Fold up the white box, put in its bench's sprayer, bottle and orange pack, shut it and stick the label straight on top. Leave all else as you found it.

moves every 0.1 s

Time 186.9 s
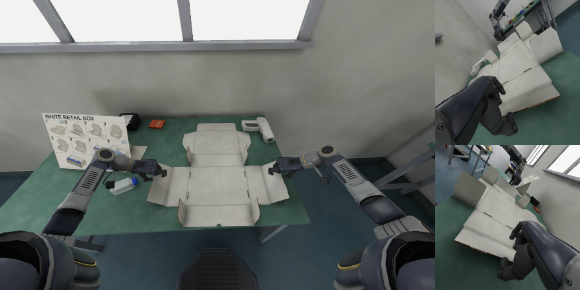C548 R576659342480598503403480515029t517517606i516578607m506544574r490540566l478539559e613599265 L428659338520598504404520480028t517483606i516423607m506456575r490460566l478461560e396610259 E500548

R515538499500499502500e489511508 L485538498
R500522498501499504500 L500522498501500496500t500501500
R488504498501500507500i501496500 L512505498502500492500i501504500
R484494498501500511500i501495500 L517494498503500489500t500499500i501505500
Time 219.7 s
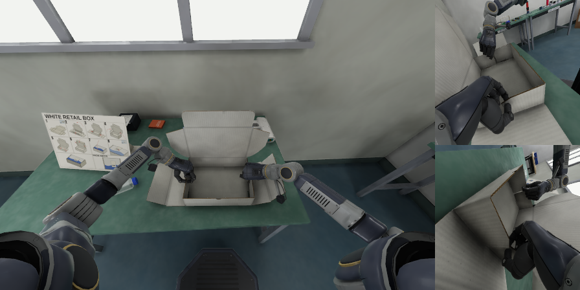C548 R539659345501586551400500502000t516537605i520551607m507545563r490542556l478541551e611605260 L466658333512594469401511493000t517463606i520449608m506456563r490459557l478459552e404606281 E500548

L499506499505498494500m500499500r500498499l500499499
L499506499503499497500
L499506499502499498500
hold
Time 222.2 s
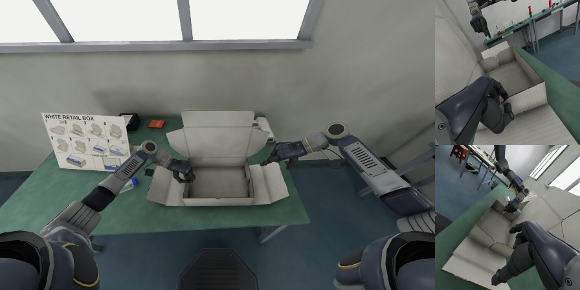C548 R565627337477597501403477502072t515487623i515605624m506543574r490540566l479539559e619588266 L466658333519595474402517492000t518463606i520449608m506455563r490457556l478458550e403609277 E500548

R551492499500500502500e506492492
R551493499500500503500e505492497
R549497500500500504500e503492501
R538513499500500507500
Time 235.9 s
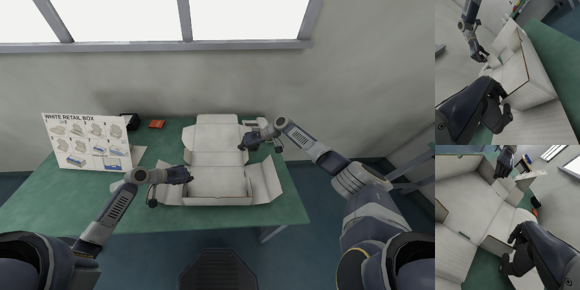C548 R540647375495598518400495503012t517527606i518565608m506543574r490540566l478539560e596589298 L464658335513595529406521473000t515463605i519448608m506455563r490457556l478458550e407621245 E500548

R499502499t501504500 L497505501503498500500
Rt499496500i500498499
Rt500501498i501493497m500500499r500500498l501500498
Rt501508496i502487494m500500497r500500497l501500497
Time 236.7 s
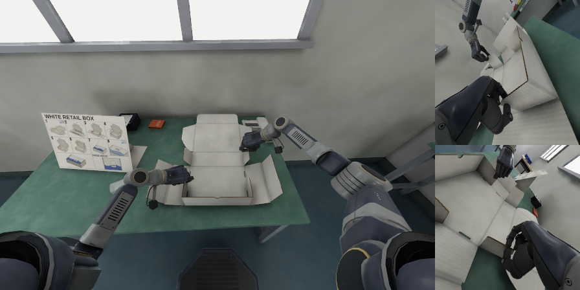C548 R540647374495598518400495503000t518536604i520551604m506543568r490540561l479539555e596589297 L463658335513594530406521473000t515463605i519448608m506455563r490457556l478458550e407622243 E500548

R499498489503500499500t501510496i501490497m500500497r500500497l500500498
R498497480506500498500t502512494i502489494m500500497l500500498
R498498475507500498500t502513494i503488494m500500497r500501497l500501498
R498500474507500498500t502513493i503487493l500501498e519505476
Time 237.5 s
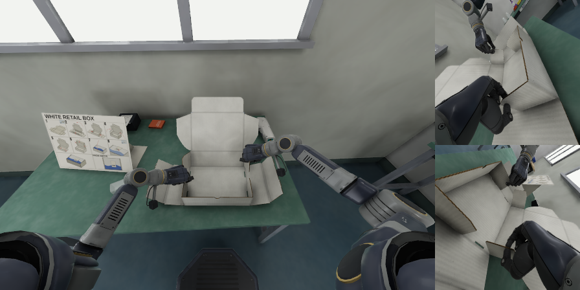C548 R539647356500593536400499503000t518536605i519551606m507545563r490541557l478541551e609595280 L463658335513594530406521473000t515463605i519448608m506455563r490457556l478458550e408622243 E500548

R499511476507500499500e509508475
R499513477507500499500i503487491r499502499l500501500
R500515479507500499500
R499516480506500500500
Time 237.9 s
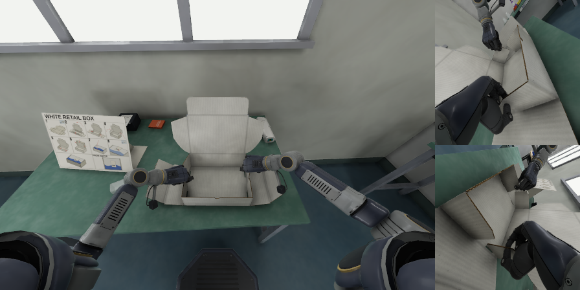C548 R539653347501589546400499503000t518536605i519551607m507545563r490543556l478542551e612599268 L463658335513594530406521473000t515463605i519448608m506455563r490457556l478458550e407622243 E500548

R499516484505500500500
R499516489504500499500
R500514494
R501512499 Lt506487495
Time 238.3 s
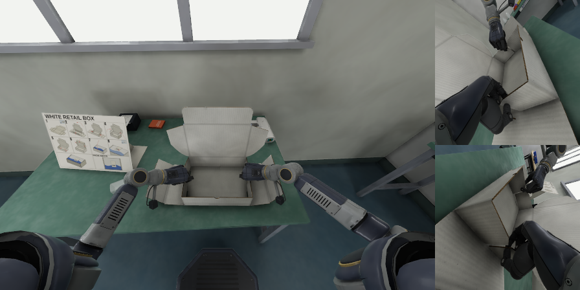C548 R539658344501586551400499503000t518536605i519551606m507545563r490543556l478542551e612604261 L463658336513594531406521473000t515463606i519448608m506455563r490457556l478458550e407622244 E500548

R501509501
R501506502
hold
hold
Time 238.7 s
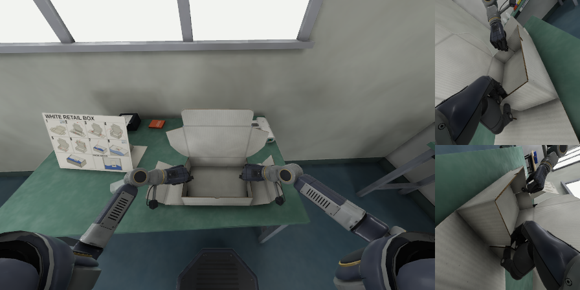C548 R539659344501586551400499503000t518536605i520550606m507545563r490543556l478542551e611604261 L463658336513594531406521473000t515463606i519448608m506455563r490457556l478458550e408622244 E500548

L498505500494501499500
L498505501488503497500
L498506501485504496500
L497506500485503496500
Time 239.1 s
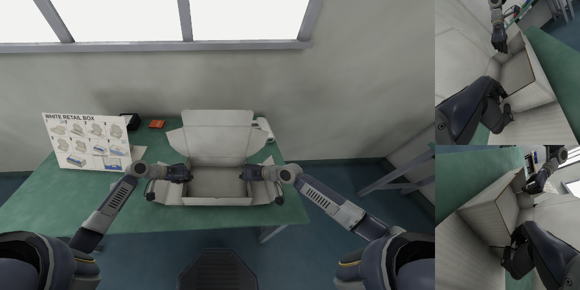C548 R539659343501586551400500503000t518536605i520550606m507545563r490543556l478542551e612604260 L463659335518597513406521474000t516463606i519449608m506455563r490457556l478458550e405619252 E500548

L497506500486503497500
L498506499486504496500
L498506499485504496500
L498506499485503496500t507486494i504516487
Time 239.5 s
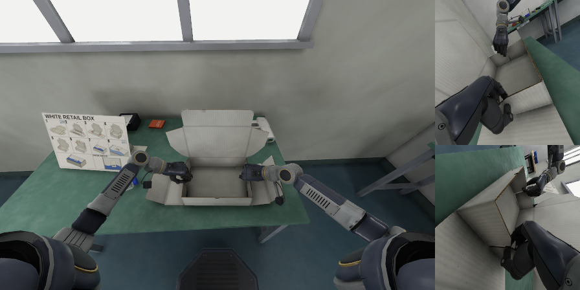C548 R539659343501586551400500503000t518536605i520550606m507545563r490543556l478542551e612604260 L463659335524597491405521475000t516463607i519449607m506455563r490457556l478458550e402615263 E500548

L499506499488503497500e499492519
L499507499490502498500t503484490i503514490
L499509499491501498500
L500510500493500498500
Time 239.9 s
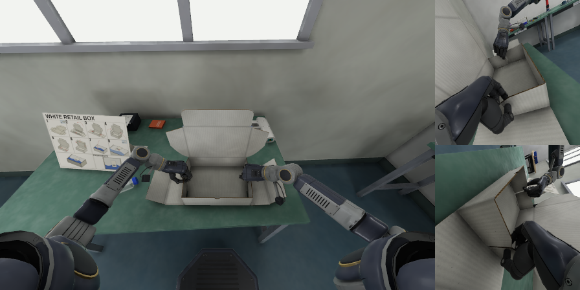C547 R539659344501586551400500503000t518536605i520550606m507545563r490543556l478542551e611604261 L463658335526595481405521476000t517463606i519449608m506455563r490457556l479458550e402612269 E500548

L499510500494500499500
Rt501513494i503487491
hold
hold
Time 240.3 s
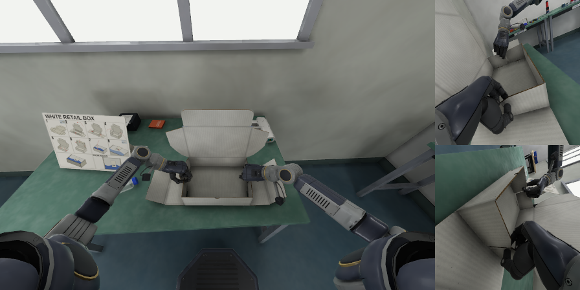C548 R539659344501586551400500503000t518536605i520550606m507545563r490543556l478542551e611604261 L463659335526594479405521476000t516463606i519449608m506455563r490457556l479457550e402612270 E500548

L500506499498500496500
L500506499499500492500
L500506498500501490500
Rt501510496i502490493 L500506498500501491500
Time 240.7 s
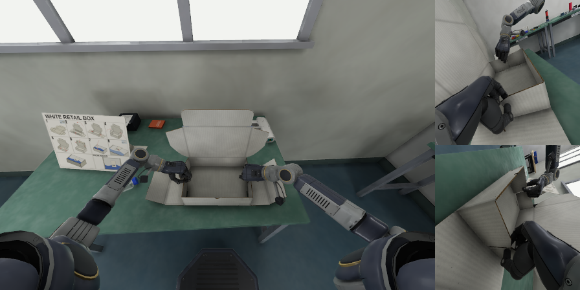C548 R538659343501586551400499503000t518536605i520550606m507545563r490543556l478542551e611604261 L464659335536591481408531478000t516463606i519449608m506455563r490457555l478457549e404614269 E500548

R502500502t500503499i501496498 L500506499499500494500
R502496502t500499500i500501500
R501490501t500498500i500502500 Lt503486493
R500482499t500496501i499504500
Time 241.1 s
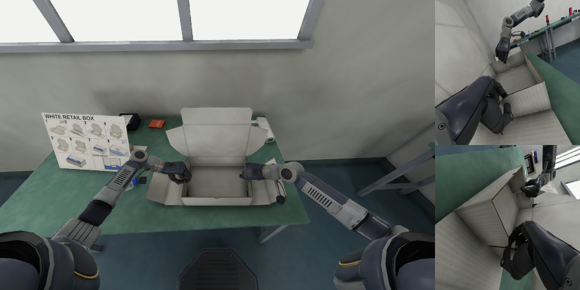C548 R539656343501586550400500503000t518534605i520552606m507545563r490543556l478542551e612603260 L464659334538590480409534478000t517462605i519448608m506455563r490457556l478458550e404615268 E500548

R500469493498500501500t500495501i499504500e510485502
R501458489496500502500t500496500i499508501m500499505r500498504l501498503
R503462490491500503500t499489500i498515501m500498507r500499504l500499503
R504473494485499505500t497484504i497522501m500498507r500498507l500499504
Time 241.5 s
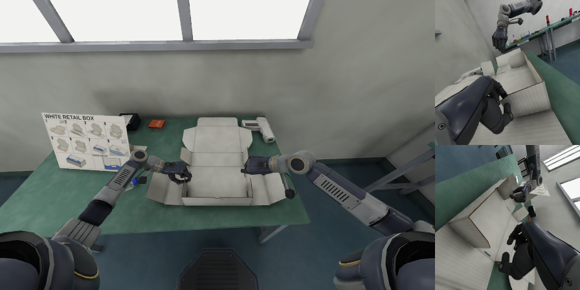C548 R540641339498591541400496503014t517525606i518565607m507543568r490542559l478541554e617596261 L464659334539590480409534477000t517462605i519448608m506455563r490457556l478458550e404615268 E500548

R505481497483498506500t497484512i497525513m500500506r500500504
R506484497483498506500t499480517i498526518m500501504r500500503l501498504
R508484497483499506500t500474512i499524513m500501503r500500502
R512484497483499507500t502478505i500516504r500500502l501499503
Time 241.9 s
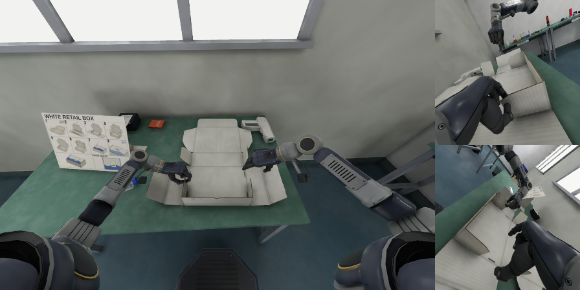C548 R543633337488598516401487503060t515496624i515599625m507544574r490541564l478539558e617591267 L464659334539590480409534477000t517462605i519448608m506455563r490457556l478458550e404615268 E500548

R523484497485499507500t500488500i500509499r500500502e503491504
R535485498488499506500t499495499e505491498
R545488499493499505500r500499501l500500501e506493491
R549491498498500504500e506495487
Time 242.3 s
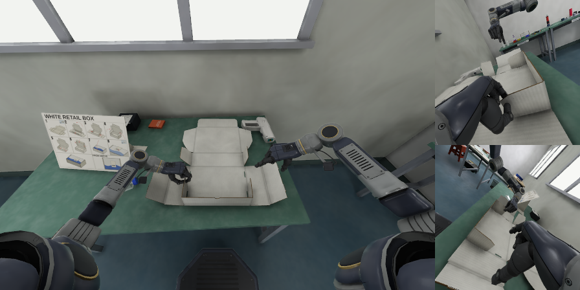C548 R559627335478598501402478504072t515488623i515605624m507544574r490541566l479539559e619588266 L464659334539590480409534477000t517462605i519448608m506455563r490457556l478458550e404615268 E500548

R551492498500500503500e506495488 Lt503487494i504516488
R551493499500500503500e505494492
R550494499500500503500e504493496
R548499499500500504500e502495500
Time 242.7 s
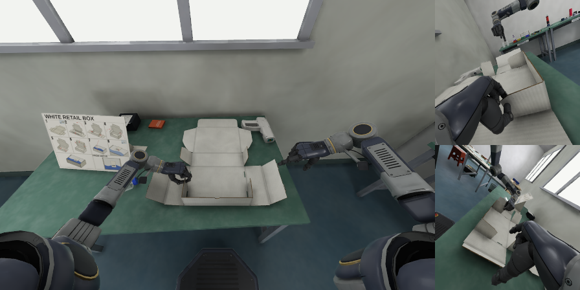C548 R582624335473596502404473504072t515488623i515605624m507544574r490540566l478539560e621586261 L464659334539590480409534477000t517462605i519448608m506455563r490457556l478458550e404615268 E500548

R536518498500500508500e497507503
R521534497500500510500
R509526498500500506500
R501508499
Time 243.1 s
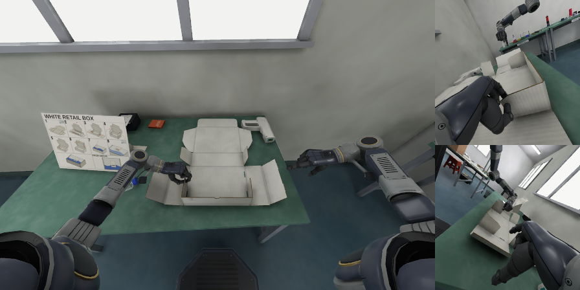C548 R590634334462592502408462504072t515488623i515605624m507544574r490540566l478539560e619590262 L464659334539590480409534477000t517463605i519448608m506455563r490457556l478458550e404615268 E500548

R498500499
hold
hold
hold
R499499501
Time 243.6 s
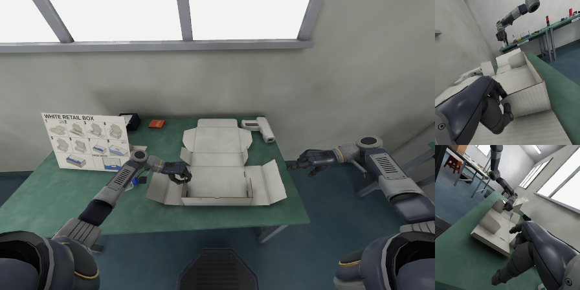C548 R590634334463593502407463504072t515488623i515605624m507544574r490540566l478539560e619590262 L464659334539590480409534477000t517463605i519448608m506455563r490457556l478458550e404615268 E500548

hold
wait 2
R499500500i501500500m500500501
Ri502501500m499500510r500500503
Ri504501500m498507529r500499521l502496510
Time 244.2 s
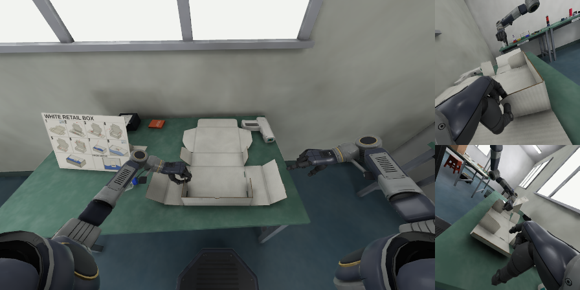C548 R590634335463593502407463504072t515488623i516606624m506543581r490540568l479539560e619590263 L464659334539590480409534477000t517463605i519448608m506455563r490457556l478458550e404615268 E500548

Ri505500501m498535546r498522548l500507535
Rm498555538r496554551l495538547 Lt503487495i504516487
Rm500548519r498565530l491566529
Ri501500500r500540507l493552509
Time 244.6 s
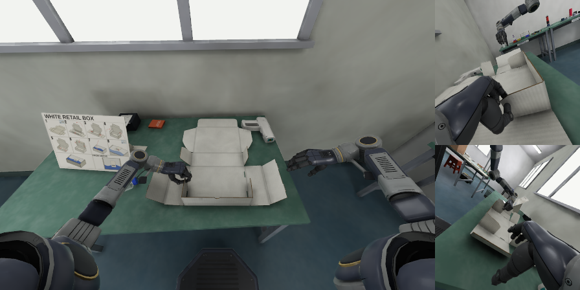C548 R590634335463593502407463504096t515488623i521605624m504596625r487596623l473587609e619590263 L464659334539590480409534477000t517462605i519448608m506455563r490457556l478458550e404615268 E500548

Rm500514500r501517498l498528495
Rr500507499l500510496
Rl501505497
Rl500503498
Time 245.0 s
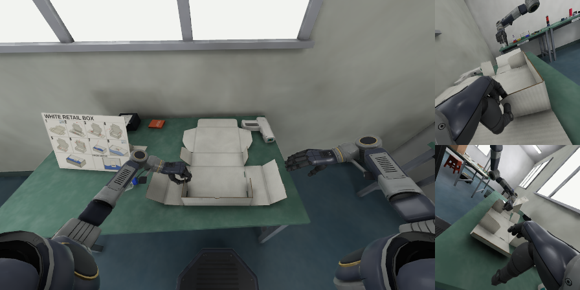C548 R590634335463593502407463504096t515488623i521606624m504606626r487606622l472603603e619590263 L464659334539590480409534477000t517462605i519448608m506455563r490457556l478458550e404615268 E500548

hold
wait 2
Rl500499501
hold
Rl501500500 Lt503488496i504517486
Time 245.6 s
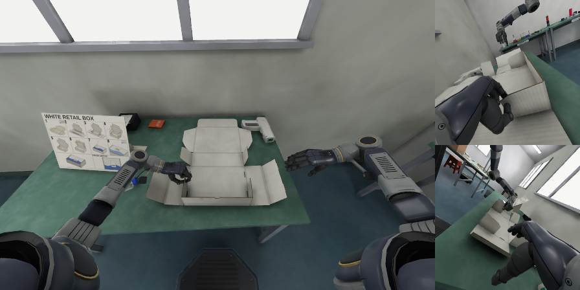C548 R590634335463593502407463504096t515488623i521606624m504606625r487607622l472604603e619590263 L464659334539590480409534477000t517462605i519448608m506455563r490457556l478458550e404615268 E500548

Rl500501500
hold
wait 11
Ri499500500m500489500r500497500
Ri497500500m500461491r500476499l501489505
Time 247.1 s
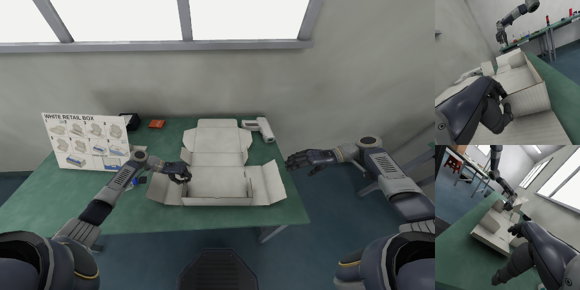C548 R590634335463593502407463504096t515488623i521606624m504604626r487606622l472605602e619590263 L464659334539590480409534477000t517463605i519448608m506455563r490457556l478458550e404615268 E500548

Ri495500500m501443468r501442480l504458504
Ri495500500m502454452r502441455l507438482
Rm502478461r503464449l506450456
Rm501495481r502491466l503478456
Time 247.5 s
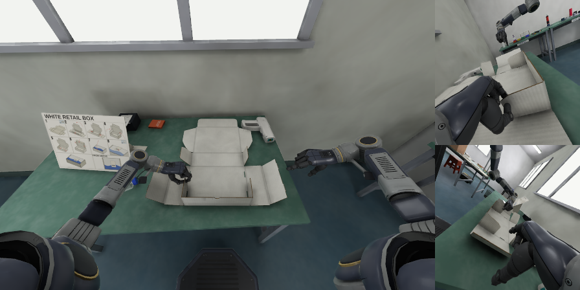C548 R590634335463593502407463504073t515488623i515605624m506544580r489540580l478541585e619590263 L464659334539590480409534477000t517463605i519448608m506455563r490457556l478458550e404615268 E500548

Rm501499494l501497478
Rm500500498r500501496
R495500499r500500498l501500498
R476502499504500500500r500500499
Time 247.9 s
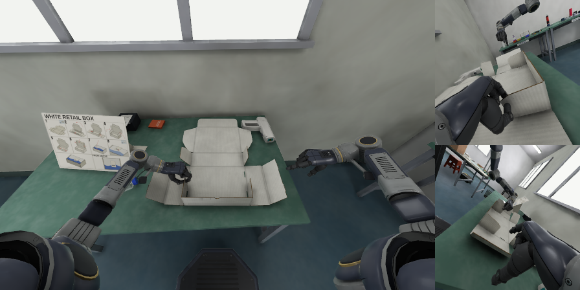C548 R589634335463593502407463504072t515488623i515606624m506544574r490540567l479538562e619590263 L464659334539590480409534477000t517463605i519448608m506455563r490457556l478458550e404615268 E500548

R456505499508501500500e495517483
R446506498509502500500e493519482 Lt503489497i504517485
R445506498509502500500l500501499e491521484
R446506498509502500500e489521488
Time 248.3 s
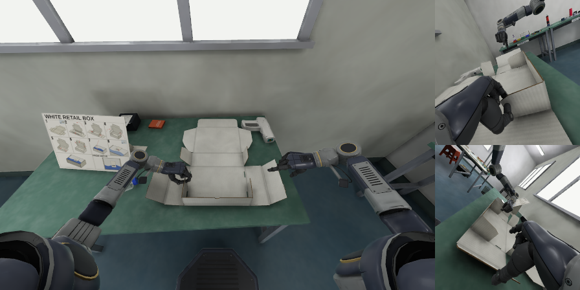C548 R568637335463592514407463501072t515488623i515606624m506544574r490540566l479538561e616599255 L464659334539590480409534477000t517463605i519448608m506455563r490457556l478458550e404615268 E500548

R446507498509502501500e487520490
R447511499509502501500e485521493
R451516499508501500500t500509502i500490502e484521496
R462526499505501500500t500516501i500483499e484519499
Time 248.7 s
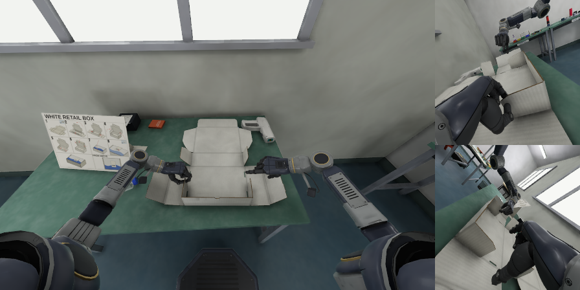C548 R545642335463589527407462498069t515490623i515603624m506544574r490540566l479539560e610608252 L464659334539590480409534477000t517463605i519448608m506455563r490457556l478458550e404615268 E500548

R474534499t500515499i500484497e484517499
R487529499t500511494i500487488e488512500
R496519499t501510488i501488484
R500514499t501511485i501490488
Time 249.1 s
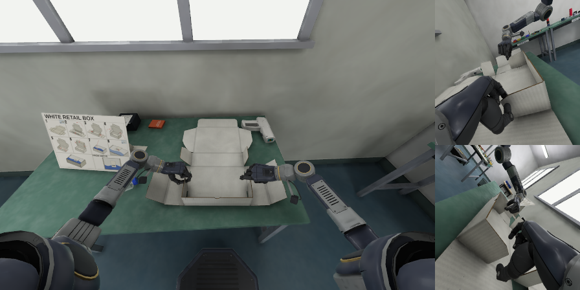C548 R538654335463589528407462498039t515509618i515580613m506544574r490540566l479539560e605613252 L464659334539590480409534477000t517463605i519448608m506455563r490457556l478458550e404615268 E500548

R500512499t501511488i501490494
R500507499t501512493i501490499
Rt501509498i502488500
Rt501510499i501495500
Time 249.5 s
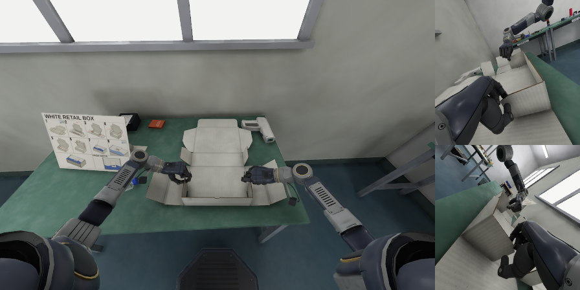C548 R538658335463589528408462499018t517523607i517567608m506544574r490540566l479539560e603615252 L464659334539590480409534477000t517463605i519448608m506455563r490457556l478458550e404615268 E500548

Rt500500499i501495500
Rt500498500i500495500
Rt500499500
Rt500503500i500495500
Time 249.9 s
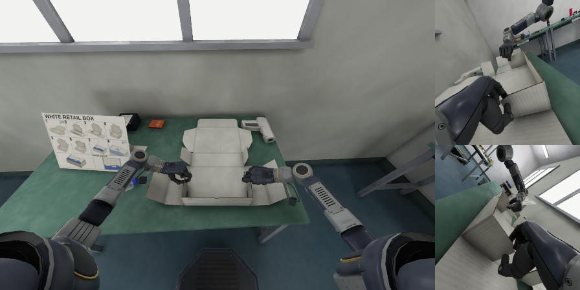C548 R538658335463589528407462499013t517524606i518561608m506544574r490540566l479539560e603614252 L464659334539590480409534477000t517463605i519448608m506455563r490457556l478458550e404615268 E500548

Rt501504500i501495500
Rt501505500i501495500
Rt500505500i500495500
Rt500505500i501495500
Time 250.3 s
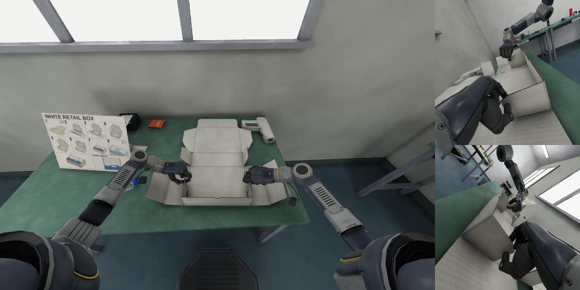C548 R538658335463589528407462499005t518530606i519555608m506544574r490540566l479539560e604614252 L464659334539590480409534477000t517463605i519448608m506455563r490457556l478458550e404615268 E500548

Rt500505500i501495499 Lt503489498i505518484
Rt500504500
Rt500504500
Rt500500499
Rt501506496i501493495m500500498r500500499l500500498
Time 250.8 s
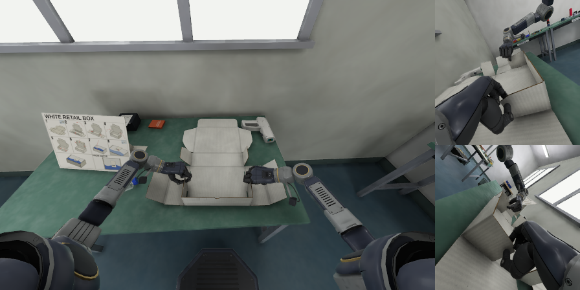C548 R538658335463589528407462499000t518535607i520552608m506544574r490540566l479539560e603614252 L464659334539590480409534477000t517463605i519449608m506455563r490457556l478458550e404615268 E500548

Rt502513492i503486490m500500497r500500497l500500497
Rt502518489i504483487m500500497l501500497
Rt502516491i504485489m500500497r500500497l501501497
R500501499t502518490i504483488m500500497r500500497
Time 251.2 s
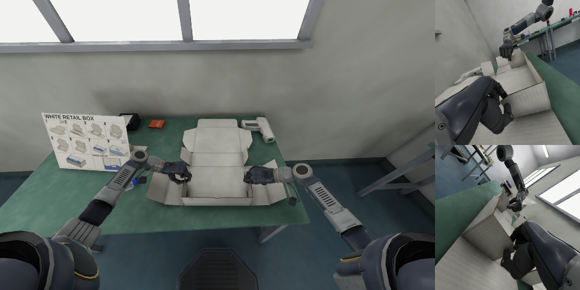C548 R538658335464589528407462499000t518536606i519551607m506544571r490540563l479539557e603614252 L464659334539590480409534477000t517463605i519449608m506455563r490457556l478458550e404615268 E500548

R500503500i504483487m500500497r500500497l500500498
R500504500m500500497r500500497l500500498
Rm500500497r500500497l500500498
hold
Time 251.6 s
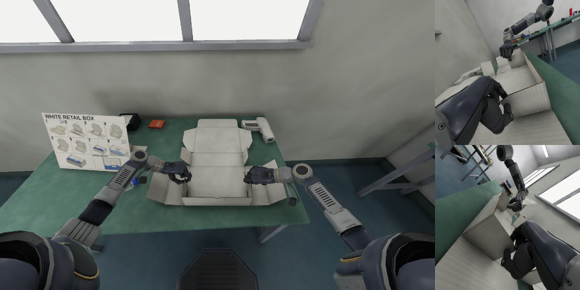C548 R538658335464589529407462499000t517536605i519551608m506544567r490540559l479540554e603615252 L464659334539590480409534477000t517463605i519449608m506455563r490457556l478458550e405615268 E500548

Rm500500497r500501498l500501498
hold
L500504498t501495499i502510492
Ri504482486m500501498r499501499l500501499 L500502498t500501500i500501500
L498490500500500500500t500502500i500499500
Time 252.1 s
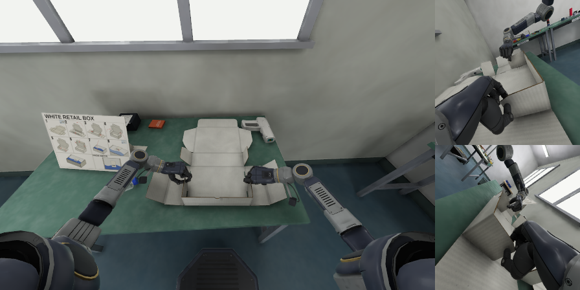C548 R538658335464589528407462499000t517536605i519551608m506545563r490541557l478541552e603615252 L464659334538590480409534477000t516464605i519448608m506455563r490457556l478458550e405615268 E500548

L495470504501499500500t500503501i499497500e490491502
Rr500501499 L489462516504496501500t500504500i499497499
L483471531507493503500t500508500i499491498m500501503r500501502l500501501
L480480541508491504500t499515501i498482497m500501506r500504504l501502505
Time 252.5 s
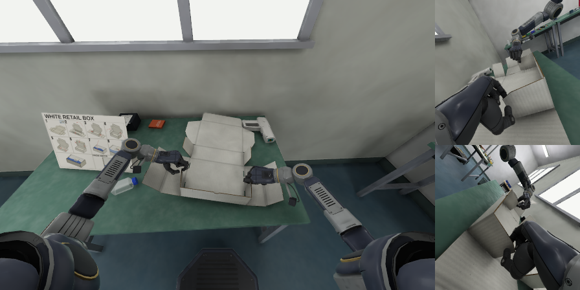C548 R538658335464589528407462499000t518536605i519551608m506545562r490542556l478542551e603615251 L459646344536593489409532473008t516470605i518438608m506455564r490457557l478458551e401610271 E500548

L479485545509490504500t499517504i498476497r500501505l500502504e495484519
L482491545509490504500t498511501i498485499m500500506r500501503l501502505e498486518
L487499545508489504500t499504500i499496501m500500505r500499504l500500503e504491518
L495512543507487503500t501500498i500502501m500501505l500500503e510498516
